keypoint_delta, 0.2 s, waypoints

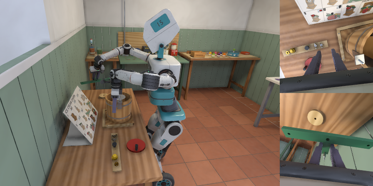R -414 597 1580, -28 84 46, -85 0 -53, 27. L -153 604 1020, -7 100 0, -10 -1 100, 38. Base. Camera 823, 2 42 91, 100 -4 0

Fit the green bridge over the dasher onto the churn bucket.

R518479478499500490542500525 L497547479500500497510500499
